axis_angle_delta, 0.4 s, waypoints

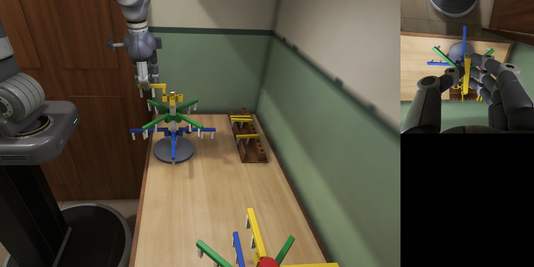R 438 102 317, 5 10 -99, -6 99 10, 6, tips 0 -16 175, 30 14 177, 0 13 177, -30 13 177. Base. Camera 564 -698 675, 7 81 -58, 100 -6 4

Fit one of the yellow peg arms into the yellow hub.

position: 0.1 0.3 -0.6; rotation: -0.45 0.67 -0.59 0.5; gripper: 0.0; thumb: 0.0 2.0 -0.9; index: 0.0 -1.2 -0.5; middle: 0.0 -1.0 -0.4; ring: 0.0 -1.0 -0.4
base: 0.0 0.0 0.0
